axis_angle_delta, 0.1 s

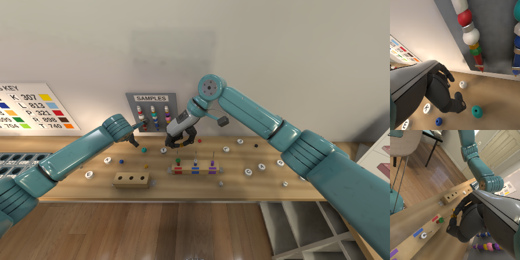R 462 48 144, -1 0 -100, -27 96 0, 2, tips 18 33 106, 19 58 108, 7 44 63. L 574 277 37, 15 -13 -98, -64 -76 0, 19, tips 17 -23 106, 17 -71 107, 7 -44 74. Base. Head 0 45. Camera 136 1 548, 71 0 -71, 0 -100 0

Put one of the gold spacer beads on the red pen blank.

right position: -0.4 1.7 0.1; rotation: 0.01 -0.07 1.00 3.6; gripper: 0.0; thumb: 0.0 0.4 -0.2; index: 0.1 -0.5 -0.3; middle: 0.0 0.0 0.0
left position: 0.9 1.5 -0.8; rotation: -0.01 -0.95 -0.32 0.2; gripper: 1.9; thumb: 0.0 0.0 0.1; index: 0.0 0.0 0.0; middle: 0.0 0.0 0.0
base: 0.0 0.0 0.0
